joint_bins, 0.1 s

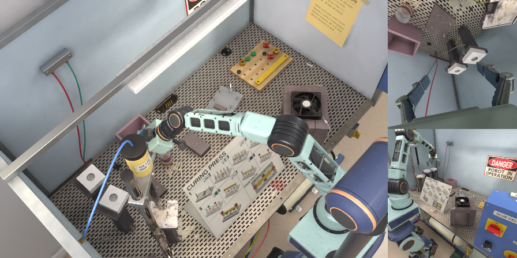R joints -29 29 -10 86 42 35 -57, 637 347 364, 41 51 -76, -78 63 0, 130. Torso joints 375. Base. Camera -102 620 1746, 42 -30 -86, -70 -71 -9

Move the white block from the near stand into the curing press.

126 135 132 120 129 127 127 240 128 128 128 128
